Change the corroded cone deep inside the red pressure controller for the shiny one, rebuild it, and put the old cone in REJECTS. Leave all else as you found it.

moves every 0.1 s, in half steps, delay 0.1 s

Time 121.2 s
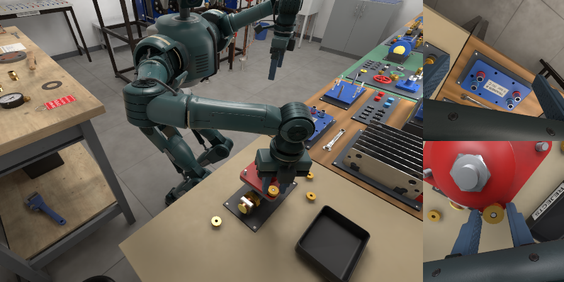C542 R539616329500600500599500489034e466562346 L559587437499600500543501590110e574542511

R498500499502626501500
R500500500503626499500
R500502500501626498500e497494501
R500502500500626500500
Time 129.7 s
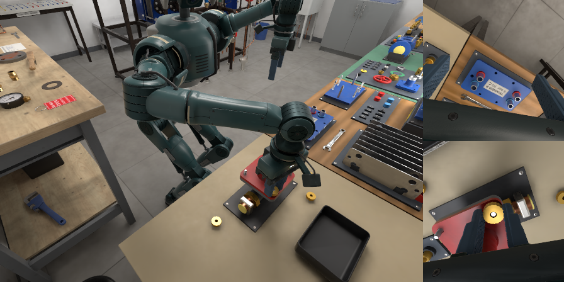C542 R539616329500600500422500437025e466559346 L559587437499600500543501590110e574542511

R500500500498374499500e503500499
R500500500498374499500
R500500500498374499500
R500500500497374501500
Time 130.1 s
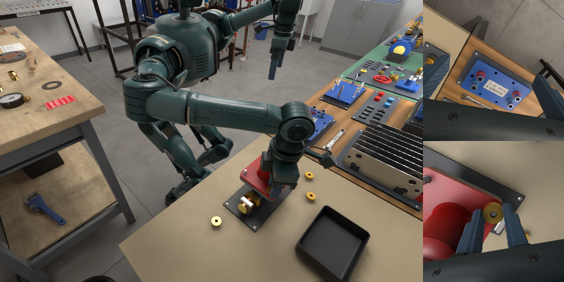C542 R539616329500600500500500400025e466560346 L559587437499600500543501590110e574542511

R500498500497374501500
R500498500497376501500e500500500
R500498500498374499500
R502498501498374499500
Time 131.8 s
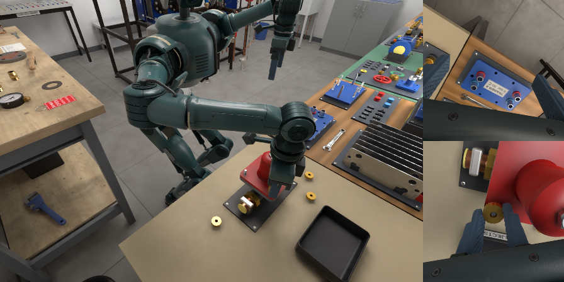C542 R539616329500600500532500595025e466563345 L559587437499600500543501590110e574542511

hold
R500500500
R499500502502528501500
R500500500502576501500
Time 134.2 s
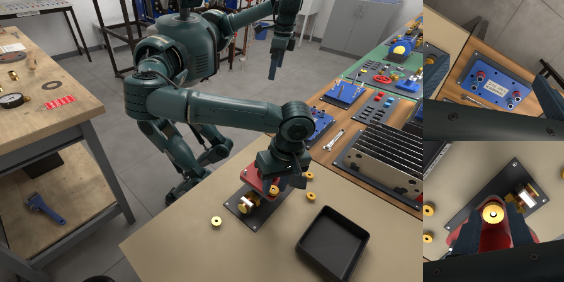C542 R539616329500600500400500500033e466557347 L559587437499600500543501590110e574542511

R500500500501598498467
R500500500502550501500
hold
R500500500500502500500
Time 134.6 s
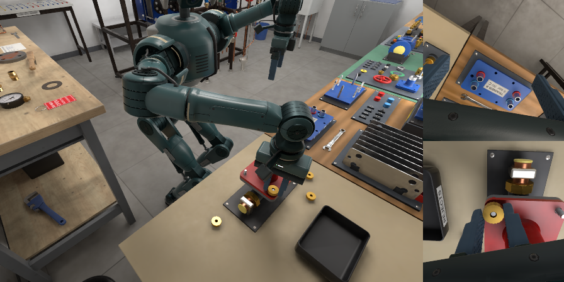C542 R539615329500600500415500553026e466557347 L559587437499600500543501590110e574542511

R500500500500474500500
R500500500500426500500
R500500500500388500500
R500500500497376501500e500500500
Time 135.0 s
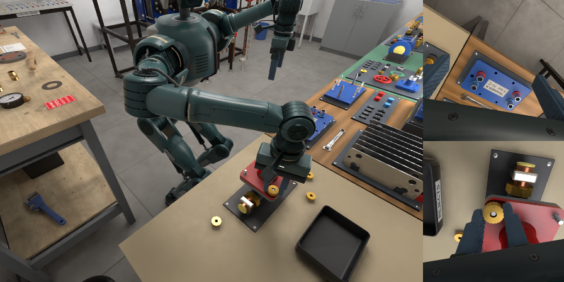C542 R539615329500600500405500532026e466558346 L559587437499600500543501590110e574542511

R500500500497376501500
R500500500497374501500
R500500500499376502500
R500500500499374502500
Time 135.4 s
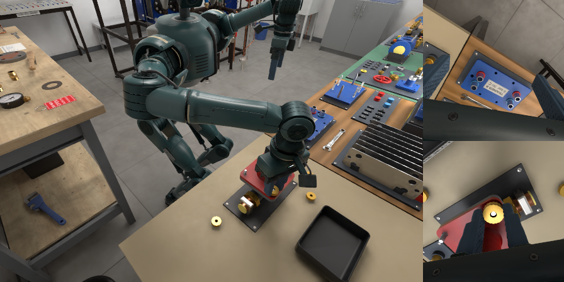C542 R539615329500600500416500446026e466559346 L559587437499600500543501590110e574542511

R500500500497374501500e500500500
R500500500498374499500
R500500500497374501500
R500500500497374501500
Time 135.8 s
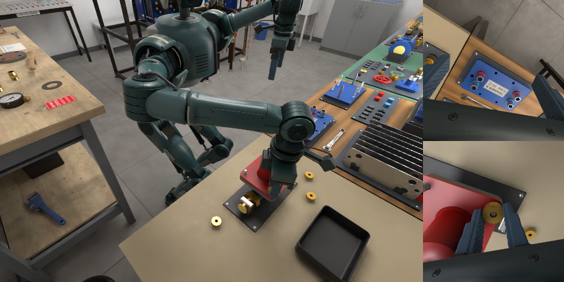C542 R539615329500600500489500401026e466560346 L559587437499600500543501590110e574542511

R500500500498376499500
R500500500498374499500e498500499
R500500500498374499500
R500500500498374499500
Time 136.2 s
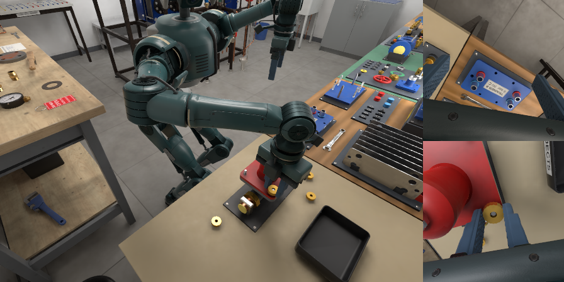C542 R539615329500600500571500430026e466561346 L559587437499600500543501590110e574542511

R500500500498374499500
R500500500498374499500
R500498500498376499500e500498500
R499496502500374500500
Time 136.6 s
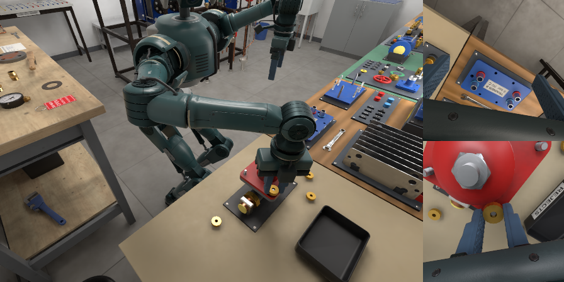C542 R539615329500600499597500523026e466562346 L559587437499600500543501590110e574542511

R499494502500374500500
R499492502500374500500
R500492500497402501500
R500498500499450502500
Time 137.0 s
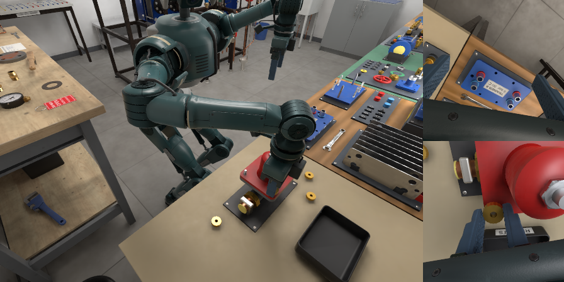C542 R539614329500600500552500585026e466562345 L559587437499600500543501590110e574542511

R502500501500486500500
R500500500
hold
R500490500500516500500
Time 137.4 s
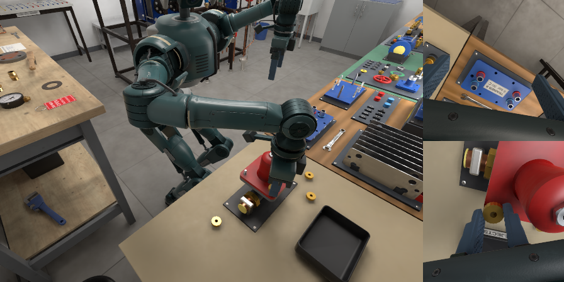C542 R539614329500600500532500595026e466563345 L559587437499600500543501590110e574542511

R500476500500542500500
R501468496500570500500e505480504
R501470486500590500500
R501482475500602500500
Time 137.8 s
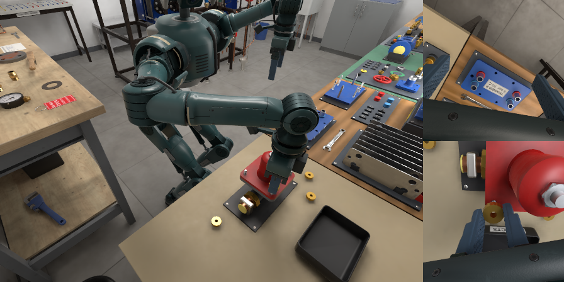C542 R539610329500600500556500583026e466561346 L559587437499600500543501590110e574542511

R499502470501608498500
R498518467501608498500
R498524467501610498500
R501526470500610500500e512498503
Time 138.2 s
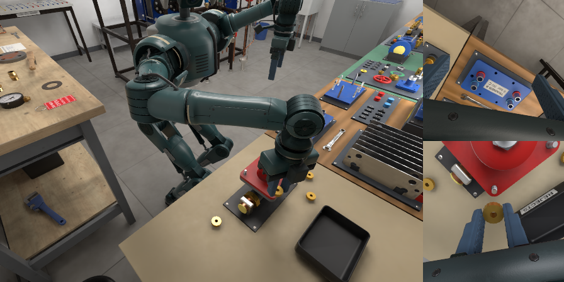C542 R539610323500600500598500522026e468560346 L559587437499600500543501590110e574542511

R500528472500608500500
R500526472501608498500
R498528473501608498500
R500530474500610500500
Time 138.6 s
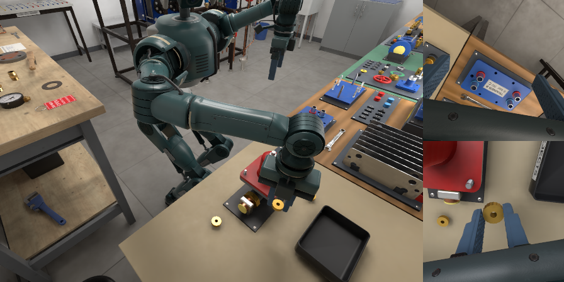C542 R539615317500600500584500446026e470561346 L559587437499600500543501590110e574542511

R500530474500610500500
R501530477501608498500
R500532478501608498500
R500532478500610500500e514508503
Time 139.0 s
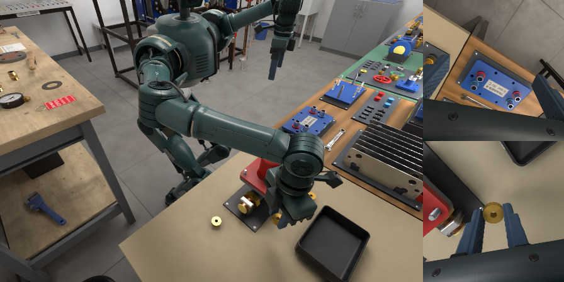C542 R539621312500600500522500402026e472564346 L559587437499600500543501590110e574542511

R499534480500608500500e514506503
R498536482500598500500e514508503
R500542483500582500500
R501546486498554499500
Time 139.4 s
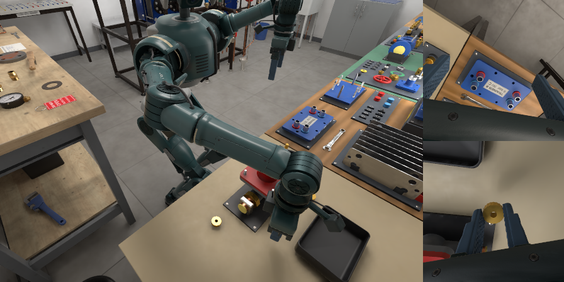C542 R539629308500600500449500414026e475566347 L559587437499600500543501590110e574542511

R500552489498526499500
R498550495
R499536497
R500520500
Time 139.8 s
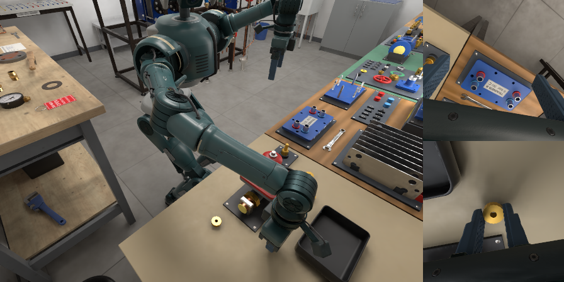C542 R539639305500600499429499430026e478570347 L559587437499600500543501590110e574542511

hold
hold
hold
R500506500502500501512
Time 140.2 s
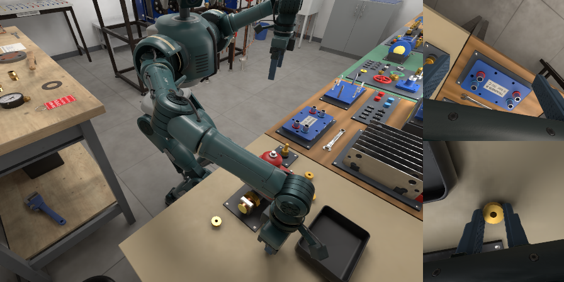C542 R539641305500600499429499430026e478571347 L559587437499600499543501590110e574542511

hold
hold
hold
R502486501
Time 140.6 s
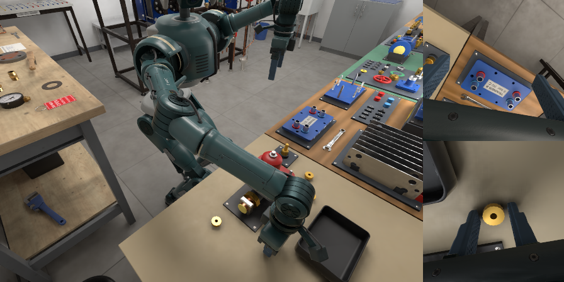C542 R539642305500600500429500430038e479572347 L559587437499600500543501590110e574543511

R502464501
R500438504500500500534
R499416513
R499404523
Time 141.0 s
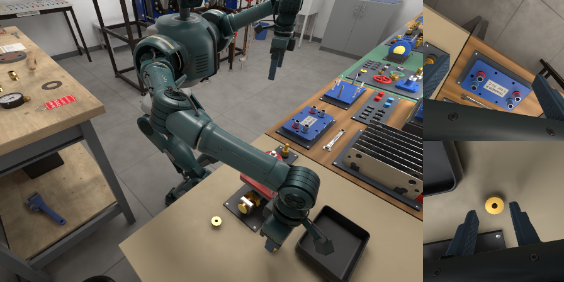C542 R539633306500600500429500430046e478569347 L559587437499600500543501590110e574542511

R501404535
R501408546
R500414554
R500418560e474460505
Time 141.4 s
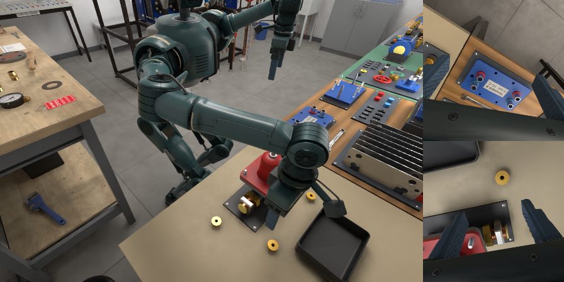C542 R539613314500600499429500430072e473560347 L559587437499600500543501590110e574542511

R501422567
R501428574
R501432578
R502442582
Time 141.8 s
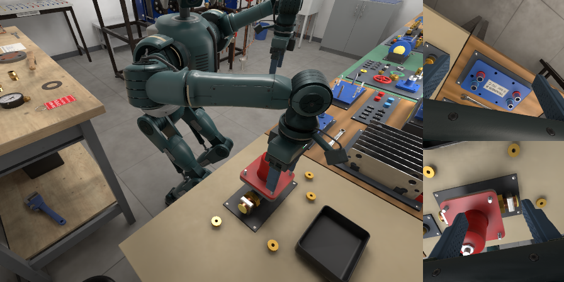C542 R539597328500600499429499430072e468553348 L559587437499600500543501590110e574542511

R502456587
R501482574503498499500
R500514543
R500530517
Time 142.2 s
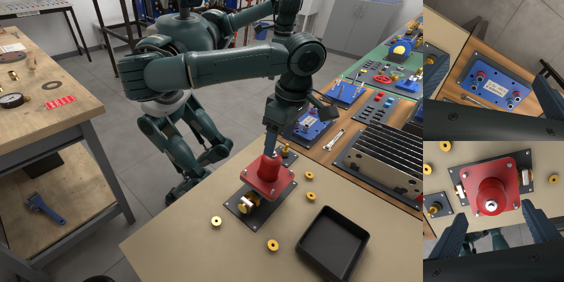C542 R539590344500600499429500429072e466549349 L559587438499600500543501590110e574542511

R500522506
hold
hold
hold
hold
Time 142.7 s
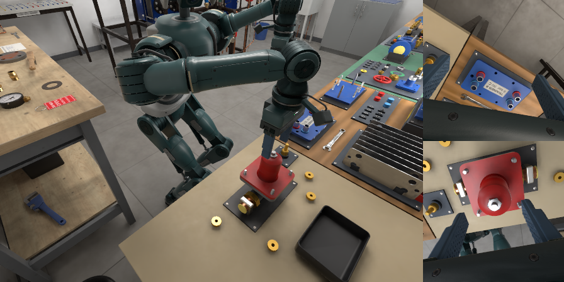C542 R539593345500600500429500429072e465551348 L559587437499600500543501590110e574542511

hold
R501502498
hold
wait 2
R498526499500502500500
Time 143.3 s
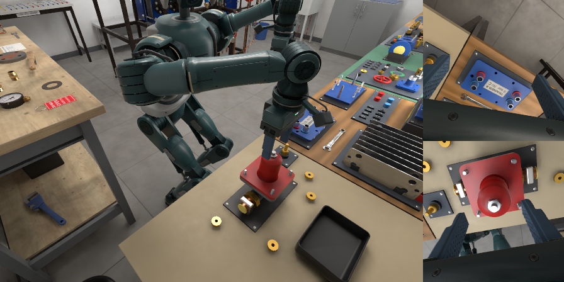C542 R539594345500600500429500429072e465551348 L559587437499600500543501590110e574542511

R496552499e493512495
R496576499
R497582501
R499576502502500501500
